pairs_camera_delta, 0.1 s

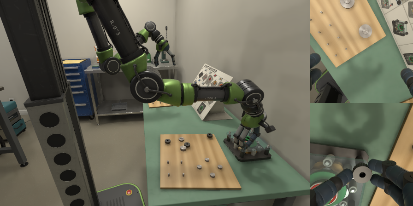R 367 167 667, -7 92 37, -93 8 -36, 22, tips 0 -20 145, 12 18 147, -12 19 146. L 70 -266 1105, 18 86 48, 87 9 -49, 111, tips 0 65 146, 12 -64 147, -12 -64 147. Base. Camera 515, -3 -91 -41

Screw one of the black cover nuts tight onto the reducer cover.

R: position x=-1 y=-3 z=-1 rotation rx=-1.1 ry=-27.2 rz=-12.1 grip=+5 thumb thumb_x=+0 thumb_y=-3 thumb_z=+0 index index_x=+0 index_y=+3 index_z=+0 middle middle_x=+0 middle_y=+3 middle_z=+0 | L: position x=+0 y=+0 z=+0 grip=+1 thumb thumb_x=+0 thumb_y=+1 thumb_z=+0 index index_x=+0 index_y=-1 index_z=+0 middle middle_x=+0 middle_y=+0 middle_z=+0 | base forward=+0 left=+0 turn_left=+0.0
